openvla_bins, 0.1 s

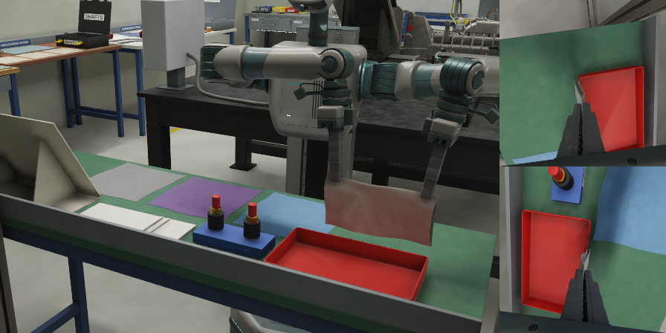R 203 23 1290, 3 99 16, 44 -16 88, 3. L 388 57 1204, -19 95 27, -44 16 -88, 2. Base. Camera 645, 1 -94 -34

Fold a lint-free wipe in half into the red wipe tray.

122 131 121 126 127 129 7 122 131 121 126 128 129 6 128 128 128
